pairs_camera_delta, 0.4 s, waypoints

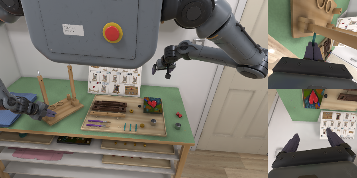R 168 -109 1071, -8 30 95, -98 13 -13, 94. L -486 150 1062, 39 31 86, 45 -89 11, 7. Base. Camera 1593, 5 -85 -52

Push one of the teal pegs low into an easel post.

R: position x=+0 y=+0 z=+0 | L: position x=-15 y=-6 z=+9 rotation rx=+0.1 ry=+0.0 rz=+0.0 grip=-7 | base forward=+0 left=+0 turn_left=+0.0
